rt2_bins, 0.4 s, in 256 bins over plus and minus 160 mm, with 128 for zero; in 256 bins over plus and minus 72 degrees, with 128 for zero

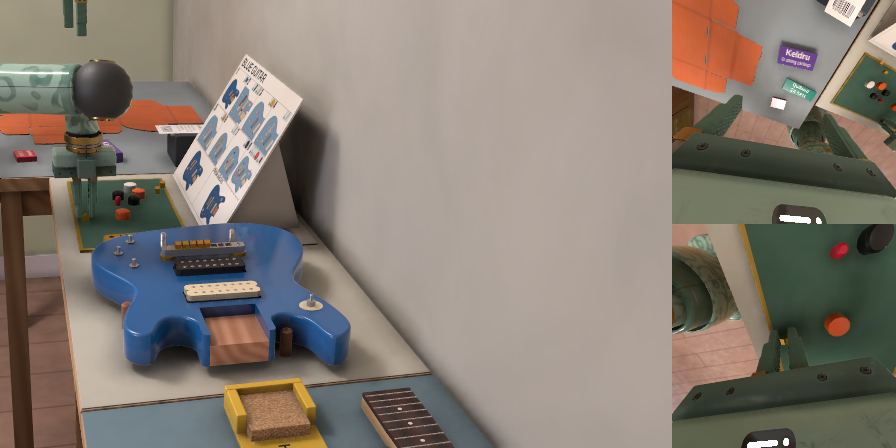R 392 -140 19, 0 0 -100, 99 -13 0, 12. L 489 320 292, 0 0 -100, 0 -100 0, 110. Base. Camera -8 -1820 627, 46 82 -34, 88 -47 7

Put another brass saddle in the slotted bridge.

0 128 128 133 128 128 128 234 128 128 128 128 128 128 0 128 128 128
